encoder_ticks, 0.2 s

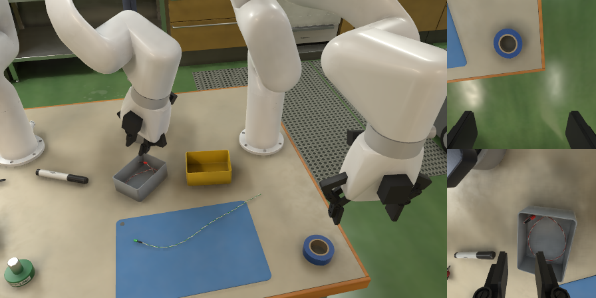R joints 85 5 -18 128 6 67 -83, 188 15 119, -20 -29 -94, 52 78 -35, 30. L joints -94 -22 77 127 25 61 149, 486 418 191, 0 0 -100, 0 100 0, 89. Camera 863 149 662, -76 7 -65, 8 100 1
3018,2109,1841,3504,2117,2816,1105,30,975,1793,2922,3490,2333,2743,3740,89

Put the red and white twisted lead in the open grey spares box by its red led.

3013,2074,1846,3469,2103,2887,1119,30,976,1793,2922,3490,2333,2743,3741,89
